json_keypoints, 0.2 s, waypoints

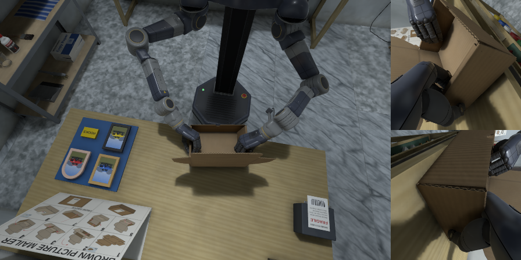R 663 -117 827, 72 8 -69, -12 99 -1, 5, tips 15 39 123, 21 58 125, 4 59 124, -13 60 121, -28 59 110. L 622 127 836, 42 6 -90, -15 99 -1, 19, tips 15 -32 123, 21 -67 126, 4 -65 125, -12 -62 122, -27 -62 109. Base. Camera 898 -28 1668, -38 -10 -92, -19 98 -2
{"right": {"points": [576.6, -126.7, 910.5, 664.0, -129.1, 827.5, 661.1, -104.5, 827.3], "thumb": [14.9, 38.9, 123.3], "index": [20.6, 58.0, 124.6], "middle": [3.5, 59.4, 124.4], "ring": [-12.6, 59.8, 121.3], "little": [-27.7, 59.2, 109.8]}, "left": {"points": [571.6, 120.1, 945.0, 619.3, 146.1, 836.3, 625.1, 108.1, 836.5], "thumb": [14.9, -32.4, 123.1], "index": [20.9, -67.0, 125.9], "middle": [4.1, -64.9, 124.7], "ring": [-12.3, -61.8, 121.6], "little": [-27.4, -61.8, 109.4]}, "base": [0.0, 0.0, 0.000]}

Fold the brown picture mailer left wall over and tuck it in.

{"right": {"points": [575.6, -130.5, 898.3, 665.1, -129.6, 817.8, 662.6, -109.7, 817.7], "thumb": [17.4, 56.9, 116.2], "index": [20.2, 50.5, 122.1], "middle": [3.8, 55.5, 122.8], "ring": [-12.1, 57.0, 120.7], "little": [-27.5, 57.5, 109.4]}, "left": {"points": [573.4, 122.4, 947.9, 621.9, 141.6, 839.3, 625.5, 118.9, 839.3], "thumb": [18.6, -52.2, 116.0], "index": [20.1, -48.4, 119.8], "middle": [4.1, -57.9, 121.7], "ring": [-11.9, -58.4, 120.7], "little": [-27.4, -61.7, 109.4]}, "base": [0.1, 0.1, 0.000]}
